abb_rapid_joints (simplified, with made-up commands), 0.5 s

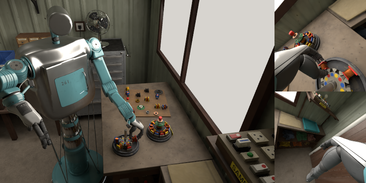R joints 59 65 -20 115 69 -99 31, 451 -375 437, 0 0 -100, 100 0 0, 96, tips 15 -12 123, 21 106 124, 4 106 125. L joints 31 -1 -28 75 -10 -97 85, 497 133 60, -11 -24 -97, -48 -84 26, 30, tips 15 -24 125, 24 -68 126, 6 -69 126. Torso joints 408. Base. Camera 1038 -567 960, -51 67 -54, 79 62 2
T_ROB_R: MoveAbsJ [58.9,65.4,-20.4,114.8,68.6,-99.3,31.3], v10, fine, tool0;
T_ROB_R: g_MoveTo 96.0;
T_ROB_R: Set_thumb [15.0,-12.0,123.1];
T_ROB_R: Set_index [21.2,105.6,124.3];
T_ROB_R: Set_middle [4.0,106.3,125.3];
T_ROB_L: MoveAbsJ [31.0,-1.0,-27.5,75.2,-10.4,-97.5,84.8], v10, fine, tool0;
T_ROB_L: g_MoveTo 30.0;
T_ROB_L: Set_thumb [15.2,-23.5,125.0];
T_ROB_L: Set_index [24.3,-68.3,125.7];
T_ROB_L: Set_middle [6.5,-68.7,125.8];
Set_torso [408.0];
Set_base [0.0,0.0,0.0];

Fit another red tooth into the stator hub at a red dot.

T_ROB_L: MoveAbsJ [30.7,0.9,-27.2,80.9,-9.3,-101.1,81.2], v50, fine, tool0;
T_ROB_L: g_MoveTo 32.9;
T_ROB_L: Set_thumb [15.2,-22.4,125.0];
T_ROB_L: Set_index [24.1,-69.4,125.7];
T_ROB_L: Set_middle [6.6,-69.8,125.9];
Set_base [-0.1,0.1,0.0];
